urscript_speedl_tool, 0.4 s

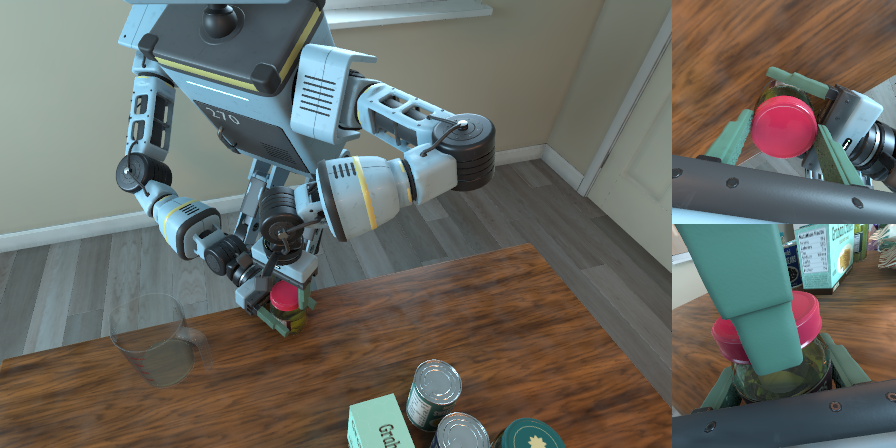R -67 735 503, 77 19 -61, -63 1 -78, 71. L -85 675 514, -2 100 2, -85 -3 52, 66. Camera 777, 1 69 72, 100 -1 0

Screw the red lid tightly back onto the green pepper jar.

speedl(in_tool([0.000, -0.001, 0.001, 0.01, 0.00, 0.00]), a=5) # right
rq_move(108) # right
speedl(in_tool([-0.001, -0.004, -0.002, 0.00, 0.01, -1.74]), a=5) # left
rq_move(126) # left
